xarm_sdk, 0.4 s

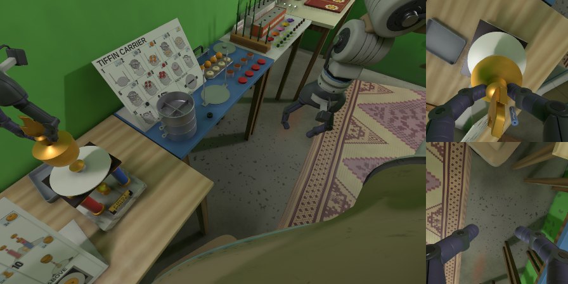R 270 -403 221, 6 7 -100, 79 61 9, 45, tips 0 -31 146, 0 31 147. L 454 149 321, 0 0 -100, -53 -85 0, 19, tips 0 18 145, 0 -18 146. Base. Camera 85 -37 624, 52 -28 -81, -48 -88 0
right.set_servo_cartesian([269.7, -403.3, 220.8, 175.0, -1.0, 128.0])
right.set_gripper_position(303)
right.move_thumb(0.0, -31.0, 146.0)
right.move_index(0.0, 30.6, 147.0)
left.set_servo_cartesian([453.7, 149.4, 320.7, 179.9, -0.3, -32.2])
left.set_gripper_position(130)
left.move_thumb(0.0, 18.1, 144.7)
left.move_index(0.0, -17.7, 145.7)
base.move(0.0, 0.0, 0.0)

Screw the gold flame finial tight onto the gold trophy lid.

right.set_gripper_position(304)
right.move_thumb(0.0, -30.9, 146.0)
right.move_index(0.0, 30.6, 146.9)
left.set_servo_cartesian([453.5, 149.1, 321.6, 179.8, -0.3, -32.9])
left.set_gripper_position(178)
left.move_thumb(0.0, 22.8, 145.1)
left.move_index(0.0, -22.6, 146.2)
